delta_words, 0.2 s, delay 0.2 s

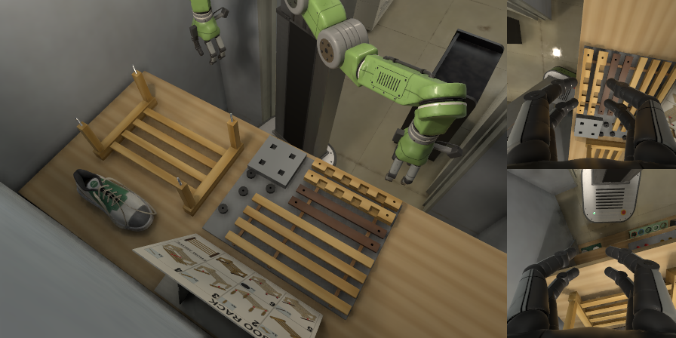R -186 879 951, 0 100 0, 65 0 -76, 42, tips 18 -29 147, 18 29 147, -18 29 147, -18 -28 147. L 328 794 441, 0 100 1, -42 1 -91, 42, tips 18 29 147, 18 -29 147, -18 -29 146, -18 29 146. Base. Camera 1024, -4 87 49, 100 4 0

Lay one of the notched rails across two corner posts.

R right 0 close 1i500501500m500500500r500500500 L right 4 down 30 away 1 cw 2 close 2t500500500i500500500m500501500r500499500 B500500500
